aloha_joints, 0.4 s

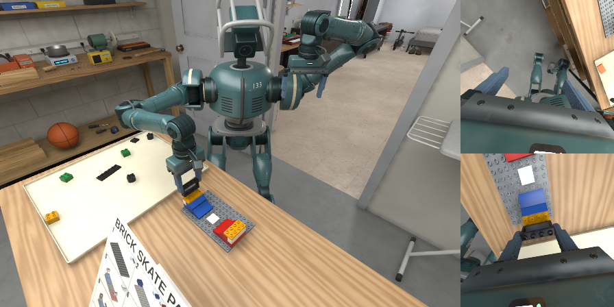R joints 92 38 -79 90 -89 102 6, 501 -184 104, 0 0 -100, 72 -69 0, 63. L joints -18 135 63 110 -37 101 -122, 296 192 321, 0 0 -100, 0 -100 0, 110. Torso joints 264. Base. Camera 1036 -52 626, -80 0 -60, 0 100 0
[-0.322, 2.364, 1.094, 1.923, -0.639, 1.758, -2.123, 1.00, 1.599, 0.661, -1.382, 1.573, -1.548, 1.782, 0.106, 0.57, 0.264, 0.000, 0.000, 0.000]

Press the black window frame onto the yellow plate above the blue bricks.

[-0.321, 2.364, 1.094, 1.924, -0.639, 1.758, -2.123, 1.00, 1.584, 0.667, -1.384, 1.578, -1.553, 1.765, 0.105, 0.48, 0.264, 0.000, 0.000, 0.000]
